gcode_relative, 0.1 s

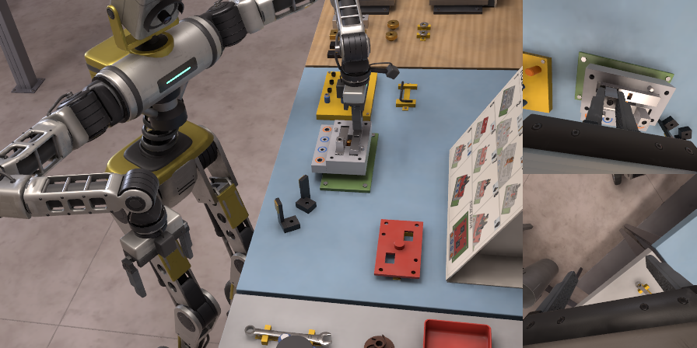R 382 -341 1029, 0 0 -100, 4 100 0, 110. L 386 290 983, 0 0 -100, 48 -88 0, 18. Base. Camera 1203 -818 2017, -56 52 -65, 75 65 -12

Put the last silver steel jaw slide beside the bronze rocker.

T2 G91 G1 X0.0 Y0.0 Z0.0 A0.0 B0.0 C0.0 S0.0
